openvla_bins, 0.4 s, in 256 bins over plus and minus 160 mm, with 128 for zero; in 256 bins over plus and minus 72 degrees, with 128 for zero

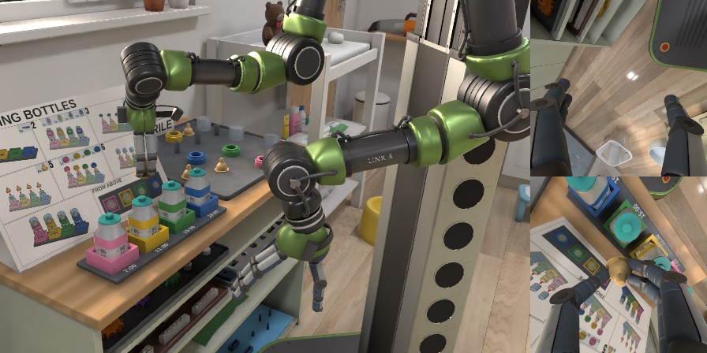R -259 -22 1089, -5 91 42, 36 41 -84, 22, tips 0 -20 145, 12 21 147, -12 18 146. L 24 205 873, -34 87 34, 92 25 29, 126, tips 0 75 145, 12 -74 147, -12 -74 147. Base. Camera 592, 5 -91 -41

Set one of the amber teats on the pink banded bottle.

113 143 55 128 125 127 15 128 128 128 128 127 128 128 128 128 128 128 128 128 128 128 255 128 128 128 128 128 128 128 128 128 128 128 128
